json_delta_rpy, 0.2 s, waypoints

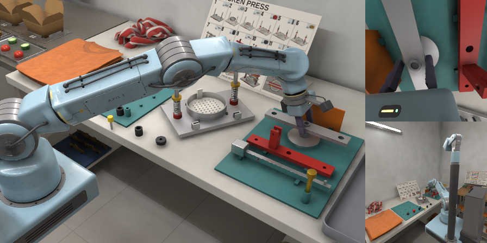R 639 -470 907, 1 -35 -94, -100 -2 0, 48. Base. Camera -251 -755 1580, 63 51 -59, 62 -78 -2

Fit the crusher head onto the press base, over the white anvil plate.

{"arm": {"position": {"x": 0.0, "y": 0.0, "z": -0.2}, "rotation": {"roll": 0.0, "pitch": -0.1, "yaw": 0.0}, "grip": 0.11}}
